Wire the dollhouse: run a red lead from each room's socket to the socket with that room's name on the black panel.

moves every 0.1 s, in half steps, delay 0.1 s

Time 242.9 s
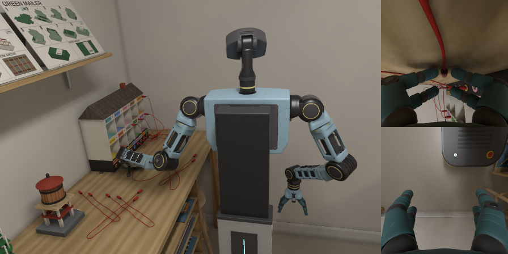C521 R612756582500600500404500527112t519434631i519566631m481566631r481434631e638662522 L403708645506569572400500509018t519517609i519483609m481483609r481517609e459659558

Lt500495500m500505500r500495500
Lt500495500i500505500m500505500r500495500
Lt500495500i500505500m500505500r500495500
Lt500495500m500505500r500495500
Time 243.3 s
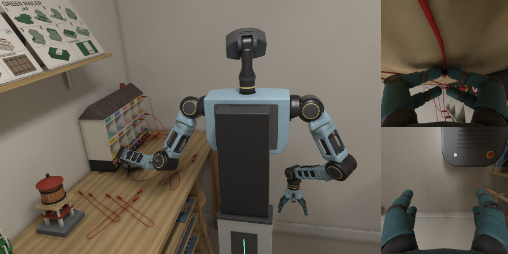C521 R612756582500600500404500527112t519434631i519566631m481566631r481434631e638662522 L403708645506569572400500509006t519511609i519489609m481489609r481511609e459659558

Lm500505500r500495500
Lt500501500i500499500m500505500r500495500
Lt500498499i500503498m500502498r500498498
Lt500496497i500507495m500505495r500495495
L501500499t500494495i500510493m500508492r500493492
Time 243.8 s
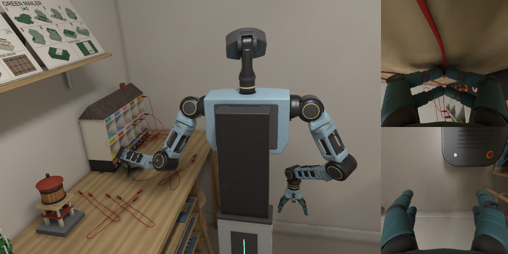C521 R612756582500600500404500527112t519434631i519566631m481566631r481434631e638662522 L403708645506569572400500509002t519509609i519490609m481493610r481507610e458659558

L501492499t500494496r500493494
L501484499r500493495
L501468499500500500500i500509494m500505496r500495496
L501456499t500496498i500506497m500503499r500497499
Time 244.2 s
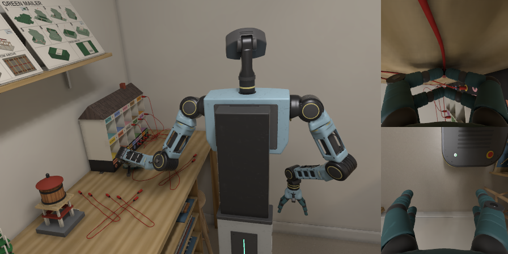C521 R612756582500600500404500527112t519434631i519566631m481566631r481434631e638662522 L403707645506569572400500509002t519509609i519490609m481495607r481506607e458659558

L501450499t500497498i500505497m500502499r500498499
L501452499
L501466499
L501480499
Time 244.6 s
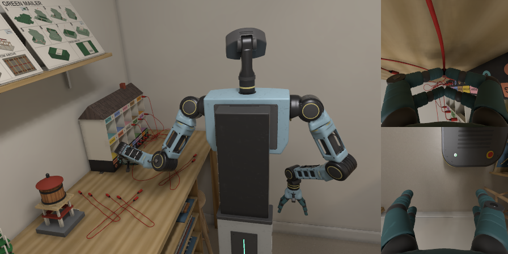C521 R612756582500600500404500527112t519434631i519566631m481566631r481434631e638662522 L403700645506570572400500509002t519509609i519490609m481494608r481506608e458659556

hold
hold
hold
L500490500500490500500t500496497i500506496m500503497r500497497
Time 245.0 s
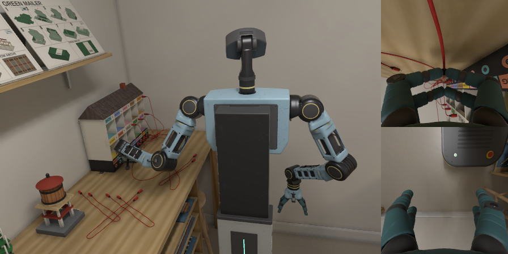C521 R612756582500600500404500527112t519434631i519566631m481566631r481434631e638662522 L403698645506570572400500509002t519509609i519490609m481494608r481506608e457658556

L500478503500480500500t500494496i500509494m500507495r500494495e517510497
L497460506500468500500t500493495i500511492m500508494r500492494e525514494
L499444507500460500500m500508494
L499432510500454500500
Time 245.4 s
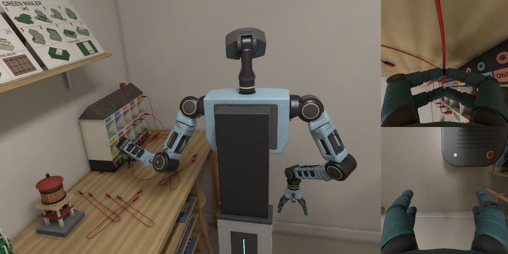C521 R612756582500600500404500527112t519434631i519566631m481566631r481434631e638662522 L402694646498570572400500497002t519508609i519490609m481495607r481506607e459659555

L500424511501450501500
L502420513501450501500
L502418513501450501500
L502416513500450500500e514510535
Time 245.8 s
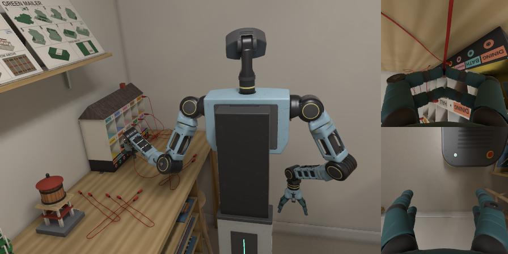C521 R612756582500600500404500527112t519434631i519566631m481566631r481434631e638662522 L401682648478570568405500469002t519508609i519490609m481495607r481506607e463662555

L499416513500450500500e510508548
L499416513501450499500t500492494i500512491m500509493r500491494
L499418513501448499500t500491493i500514489m500511491r500489492
L499422513501448501500t500489491i500516486m500512489r500488489
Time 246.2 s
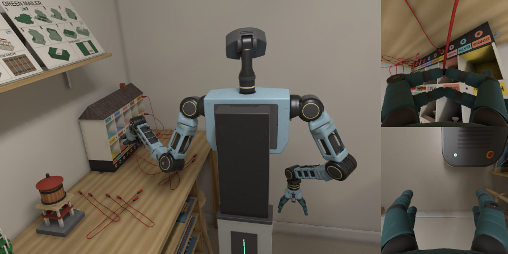C521 R612756582500600500404500527112t519434631i519566631m481566631r481434631e638661522 L401668650460570559417500444002t519508609i519490609m481495607r481505607e465663561

L498426511501450501500t500488490i500518484m500514487r500486487
L496432510501450501500i500517485r500487488
L493440510500450500500t500491493i500514489m500510492r500491492
L492450509500450500500t500493495i500511492m500507495r500493495
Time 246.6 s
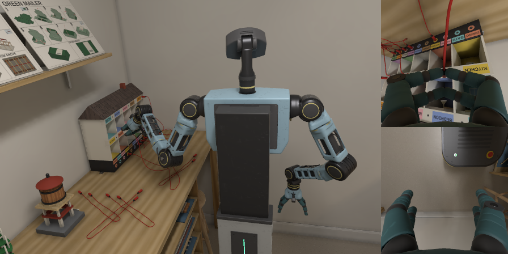C521 R612756582500600500404500527112t519434631i519566631m481566631r481434631e638661522 L400656651444569545437500422002t519508609i519490609m481495607r481505607e463662571

L489460509500450500500
L487470507500454500500m500507494
L487480505500460500500
L490490502500470500500
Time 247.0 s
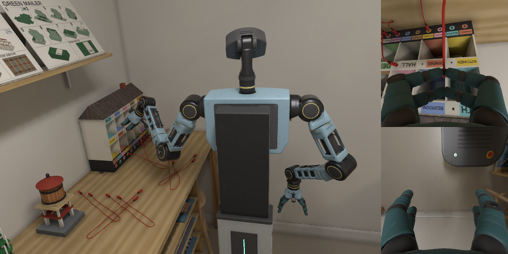C521 R612756582500600500404500527112t519434631i519566631m481566631r481434631e638661522 L398650653434570528461500408002t519508609i519490609m481495608r481505607e461658581

L492494500500478500500
hold
L499498499
hold
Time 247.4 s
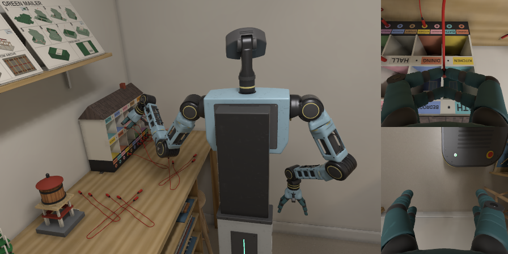C521 R612756582500600500404500527112t519434631i519566631m481566631r481434631e638661522 L396649653431570519473500404002t519508609i519490609m481495608r481505607e460656586

hold
hold
L493522496
L483544495
L473560494500502500500
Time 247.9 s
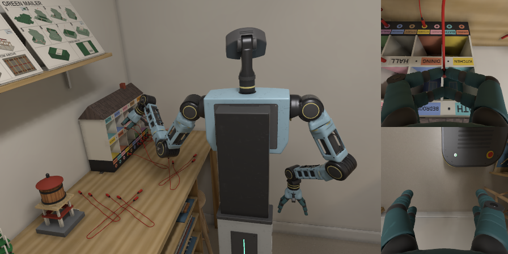C521 R612756582500600500404500527112t519434631i519566631m481566631r481434631e638661522 L396651653431570519473500404002t519508609i519490609m481495608r481505607e460656586

L466560493
L464550494t500492493i500514489m500510492r500490492
L466538495501502499500t500490492i500515487m500512490r500489490
L472524498t500489491i500517485m500513488r500487488
